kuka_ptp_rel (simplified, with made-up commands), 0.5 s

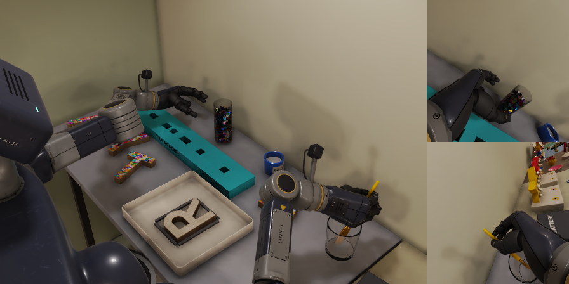R joints 29 58 -61 81 -14 -83 142, 705 -268 167, 90 5 -42, 4 -100 -2, 4, tips 16 36 125, 21 55 126, 4 54 125, -12 51 122, -28 50 109. L joints 8 86 114 48 -25 -69 -29, 734 361 118, 49 -79 -38, -85 -53 0, 84, tips 15 2 124, 24 -96 126, 6 -96 125, -10 -40 66, -21 -39 59. Torso joints 460. Base. Camera -89 -632 926, 53 60 -59, 73 -68 -2

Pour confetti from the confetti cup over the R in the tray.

R: PTP_REL {A1 -0.59, A2 -0.47, A3 0.73, A4 -1.92, A5 1.61, A6 0.40, A7 -1.19}
R: GRIP(0.0)
L: GRIP(83.5)
